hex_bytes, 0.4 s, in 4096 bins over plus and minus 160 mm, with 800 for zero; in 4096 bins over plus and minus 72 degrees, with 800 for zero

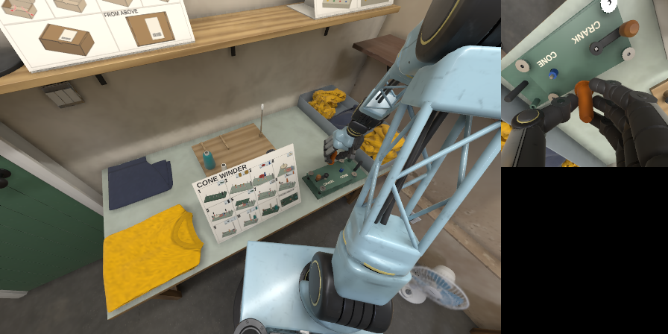R 393 673 562, -3 99 15, -98 -6 18, 19, tips 0 -21 176, 30 15 177, 0 21 179, -30 16 177. Base. Camera 1596, 0 81 59, 100 0 0

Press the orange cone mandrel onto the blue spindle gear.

89E57F7AC800800800F87800800800800800800800800800800800800800800800
